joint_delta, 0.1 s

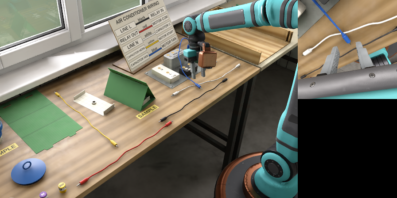R joints 14 -3 119 6 80 -162, 515 -92 60, -25 16 -96, -55 -83 0, 37. Base. Camera -52 1072 885, 47 -65 -60, -81 -58 0

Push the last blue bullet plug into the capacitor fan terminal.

R503514498509523492500 B500500500
